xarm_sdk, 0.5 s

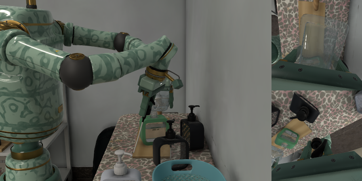R 495 -184 952, -28 13 -95, -37 -93 -2, 33. L 535 109 893, 5 22 -97, 98 -20 1, 95. Base. Camera 553 -1241 1260, -8 97 -22, 100 8 -3
right.set_servo_cartesian([494.9, -183.7, 951.9, -179.0, 18.0, -21.2])
right.set_gripper_position(254)
left.set_servo_cartesian([534.8, 109.5, 892.9, 179.6, -12.8, 78.4])
left.set_gripper_position(736)
base.move(0.0, 0.0, 0.0)

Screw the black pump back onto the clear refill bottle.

right.set_servo_cartesian([494.8, -183.7, 952.1, -179.0, 18.0, -21.2])
right.set_gripper_position(184)
left.set_servo_cartesian([534.7, 109.4, 893.8, 179.6, -12.8, 78.5])
left.set_gripper_position(649)
base.move(0.1, 0.1, 0.0)
